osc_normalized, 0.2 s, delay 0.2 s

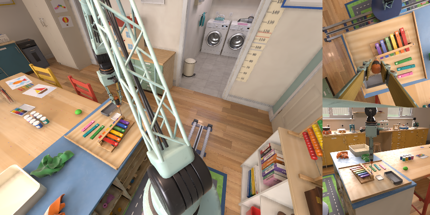R 649 -381 1013, 0 0 -100, 43 90 0, 32. Camera 17 136 1648, 32 -65 -69, -90 -44 0

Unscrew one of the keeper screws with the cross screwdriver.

[0.010, 0.005, -0.002, 0.000, -0.002, -0.475, 1.00]
